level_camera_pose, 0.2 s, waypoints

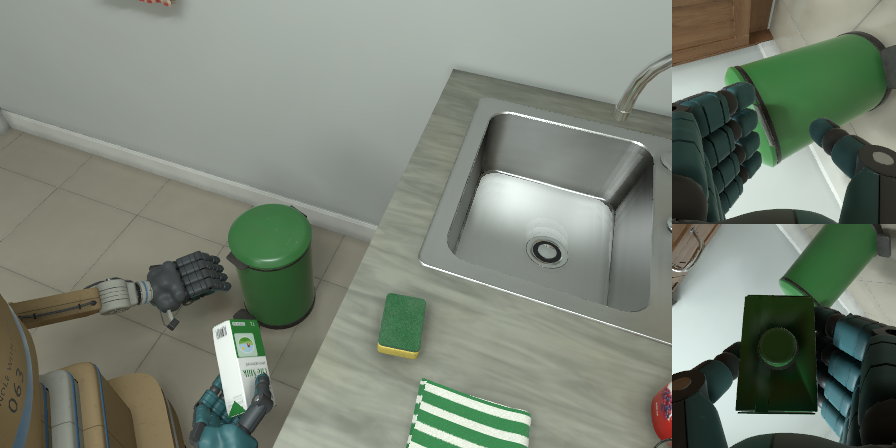R -195 1059 435, 16 24 96, -78 63 -3, 55, tips 0 -47 180, 43 34 183, 14 34 183, -14 34 183, -43 34 183. L -348 1191 802, 74 47 48, -50 86 -7, 55, tips 0 42 180, 43 -39 183, 14 -39 183, -14 -39 183, -43 -39 183. Camera 1550, 0 76 65, 100 0 0
R451765359516524596422563497055t500500500i500500500m500500500r500500500l500500500 L413798450574547548450586493055t500500500i500500500m500500500r500500500l500500500

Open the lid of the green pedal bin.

R451765359516524596423564497040t500510499i500495499m500495499r500495499l500494498 L417795454576543549452588496055t500501500
